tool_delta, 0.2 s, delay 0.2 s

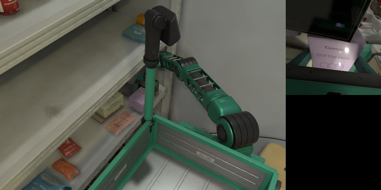R 9 1297 1334, -27 90 -34, 82 3 -57, 111. Camera 1343, 1 68 73, 100 -2 0

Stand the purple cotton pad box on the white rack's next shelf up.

R490532479502496500497
